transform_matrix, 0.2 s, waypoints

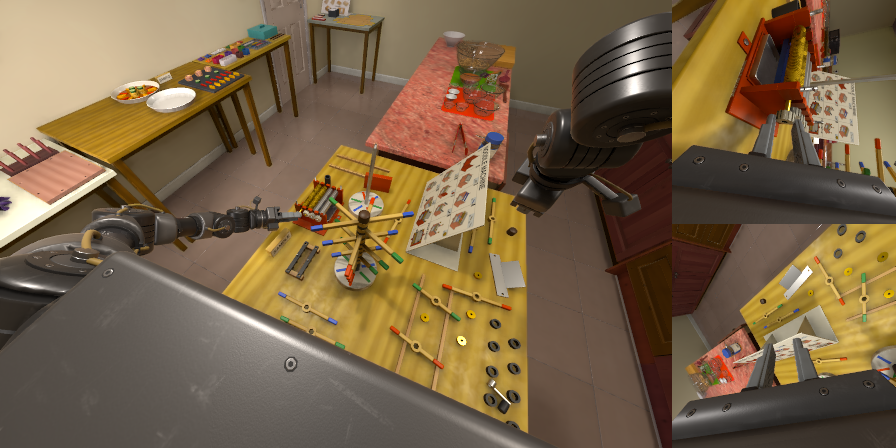R 543 -223 422, 42 -29 -86, -81 32 -50, 26. L 555 374 71, 65 -67 -36, -4 -50 87, 23. Base. Head 22 54. Camera 113 28 760, 55 22 -81, 37 -93 0
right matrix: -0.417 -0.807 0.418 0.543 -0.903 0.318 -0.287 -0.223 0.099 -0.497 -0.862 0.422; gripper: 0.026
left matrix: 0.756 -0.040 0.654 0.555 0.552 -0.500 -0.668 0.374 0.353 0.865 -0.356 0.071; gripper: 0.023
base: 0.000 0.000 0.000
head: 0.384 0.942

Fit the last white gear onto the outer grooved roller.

right matrix: -0.417 -0.807 0.418 0.547 -0.904 0.321 -0.282 -0.222 0.093 -0.496 -0.863 0.420
left matrix: 0.746 -0.041 0.665 0.557 0.561 -0.501 -0.659 0.374 0.360 0.864 -0.351 0.069; gripper: 0.000
base: 0.001 0.000 -0.001
head: 0.383 0.942
